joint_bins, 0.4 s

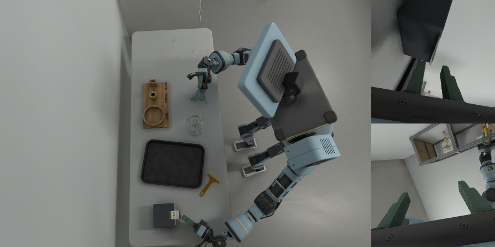R joints 21 38 8 127 -51 46 35, 425 -208 305, 39 88 26, -7 31 -95, 86. L joints 58 25 8 50 -77 70 3, 662 362 81, 66 -75 -9, 13 -1 99, 28. Torso joints 407. Base. Camera 649 393 1562, -8 -34 -94, -97 25 -1

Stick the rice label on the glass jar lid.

128 128 128 128 128 128 128 200 140 120 123 108 126 122 116 64 128 128 128 128
